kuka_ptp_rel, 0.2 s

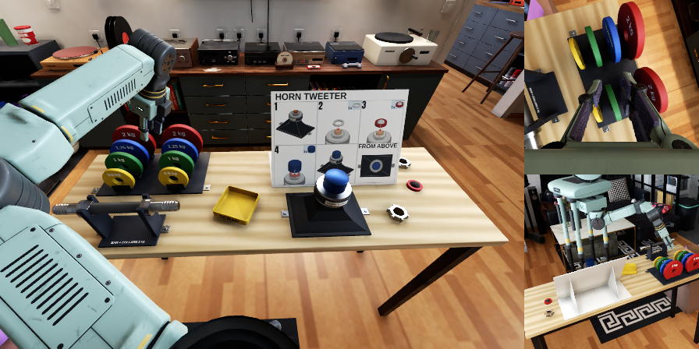R joints -49 108 84 84 100 94 -92, 857 123 994, 32 34 -89, 82 -56 8, 32. Torso joints 619. Base. Camera 234 -24 1352, 69 -21 -70, -30 -96 0

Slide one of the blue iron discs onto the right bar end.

PTP_REL {A1 12.59, A2 0.75, A3 5.52, A4 -12.48, A5 0.72, A6 6.48, A7 -7.64}
